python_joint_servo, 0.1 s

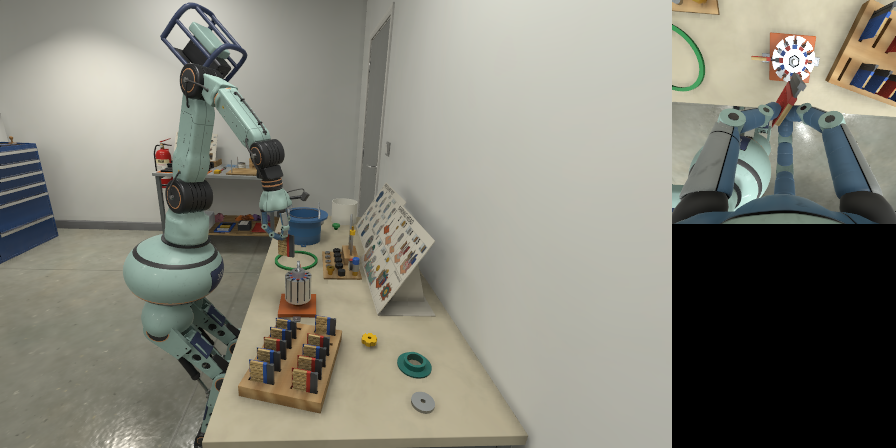R joints 37 -2 123 16 47 69, 308 -201 246, 14 2 -99, -43 -90 -8, 3, tips 0 -12 146, 6 6 144, -6 6 143. Torso joints 247. Base. Camera 407 -1137 612, 7 94 -33, 100 -6 5
arm.servo_j([0.650, -0.037, 2.149, 0.274, 0.816, 1.204])
arm.gripper.move(0.003)
arm.move_thumb(0.000, -0.012, 0.146)
arm.move_index(0.006, 0.006, 0.144)
arm.move_middle(-0.006, 0.006, 0.143)
torso.move(0.247)
base.move(0.000, 0.000, 0.000)

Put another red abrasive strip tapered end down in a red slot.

arm.servo_j([0.623, -0.035, 2.218, 0.291, 0.747, 1.216])
arm.gripper.move(0.000)
arm.move_thumb(0.000, 0.001, 0.139)
arm.move_index(-0.005, -0.003, 0.136)
arm.move_middle(0.004, -0.003, 0.137)
